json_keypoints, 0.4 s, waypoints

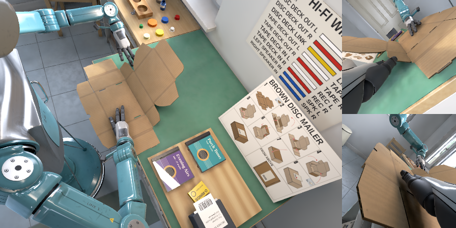R 377 -87 737, 12 29 -95, 32 89 32, 30, tips 56 104 74, 27 143 97, 4 154 101. L 544 269 771, 3 -22 -98, -13 97 -22, 30, tips 55 -104 74, 27 -143 96, 5 -154 101. Base. Camera 289 -439 1660, 32 32 -89, 87 -47 14
{"right": {"points": [363.3, -122.3, 850.6, 369.4, -109.1, 728.9, 385.0, -64.8, 744.6], "thumb": [55.9, 104.0, 74.2], "index": [26.8, 143.2, 96.7], "middle": [4.3, 153.8, 101.3]}, "left": {"points": [539.7, 294.7, 887.7, 540.5, 292.5, 765.2, 547.2, 244.6, 776.2], "thumb": [55.2, -104.0, 74.0], "index": [26.6, -143.3, 96.4], "middle": [4.7, -153.9, 101.5]}, "base": [0.0, 0.0, 0.000]}

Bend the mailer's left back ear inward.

{"right": {"points": [367.1, -121.5, 841.6, 372.2, -108.4, 721.2, 384.0, -77.3, 730.0], "thumb": [56.0, 104.4, 74.3], "index": [24.8, 139.1, 101.2], "middle": [1.2, 135.4, 117.4]}, "left": {"points": [476.5, 298.0, 885.0, 476.8, 297.4, 762.5, 486.3, 249.8, 772.8], "thumb": [55.2, -104.1, 74.0], "index": [26.5, -142.7, 97.0], "middle": [4.9, -153.2, 102.1]}}
